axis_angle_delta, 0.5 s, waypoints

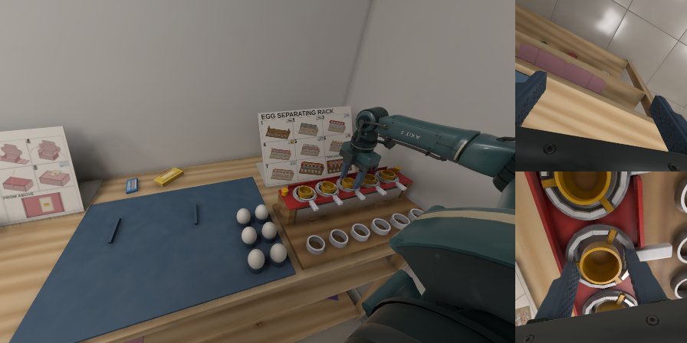R 378 -566 120, 0 0 -100, -98 19 0, 49. L 314 474 207, 0 0 -100, 0 100 0, 110. Base. Head -31 35. Camera 105 -45 511, 70 -41 -58, -51 -86 0

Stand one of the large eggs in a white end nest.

right position: -1.0 6.6 3.5; rotation: -0.02 0.04 1.00 5.2; gripper: 5.3
base: 0.0 0.0 0.0
